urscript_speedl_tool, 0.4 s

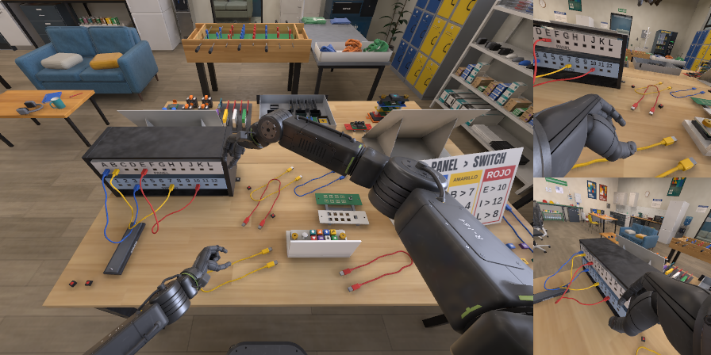R -115 434 451, -43 86 -28, -54 0 84, 12, tips 13 22 105, 13 57 105, 6 36 62, -8 34 56, -18 33 50. L -126 655 251, 69 66 28, 38 0 -93, 17, tips 12 -18 104, 13 -60 106, 6 -37 62, -8 -34 55, -18 -32 50. Base. Head 0 48. Camera 742, 0 75 67, 100 0 0

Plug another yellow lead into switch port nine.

speedl(in_tool([-0.001, 0.000, -0.001, 0.00, 0.00, 0.00]), a=5) # right
rq_move(218) # right
set_thumb([0.000, 0.000, 0.000]) # right
set_index([0.000, 0.000, 0.000]) # right
set_middle([0.000, 0.000, 0.000]) # right
set_ring([0.000, 0.000, 0.000]) # right
set_little([0.000, 0.000, 0.000]) # right
speedl(in_tool([0.055, -0.010, 0.137, -0.02, 0.00, 0.02]), a=5) # left
rq_move(201) # left
set_thumb([0.000, 0.000, 0.000]) # left
set_index([0.000, 0.000, 0.000]) # left
set_middle([0.000, 0.000, 0.000]) # left
set_ring([0.000, 0.000, 0.000]) # left
set_little([0.000, 0.000, 0.000]) # left
set_base([0.000, 0.000, 0.000])
set_head([0.00, 0.00])
